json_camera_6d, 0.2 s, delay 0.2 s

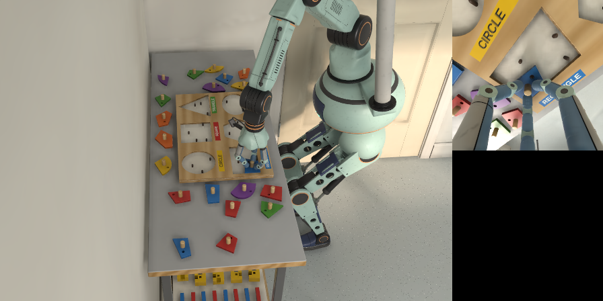R 83 39 1693, -1 74 67, 96 -19 22, 19, tips 0 -18 146, 15 9 147, -15 9 146. Base. Camera 1952, 1 -74 -67
{"arm": {"position": [0.083, 0.039, 1.693], "rotation": [-0.288, -0.649, 0.705, 0.958, -0.186, 0.220], "gripper": 0.019, "thumb": [0.000, -0.018, 0.146], "index": [0.015, 0.009, 0.147], "middle": [-0.015, 0.009, 0.146]}, "base": [0.000, 0.000, 0.000]}

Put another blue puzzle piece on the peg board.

{"arm": {"position": [0.084, 0.024, 1.680], "rotation": [-0.288, -0.649, 0.705, 0.958, -0.186, 0.220], "gripper": 0.029, "thumb": [0.000, -0.023, 0.146], "index": [0.019, 0.012, 0.147], "middle": [-0.019, 0.012, 0.146]}, "base": [0.000, 0.000, 0.000]}
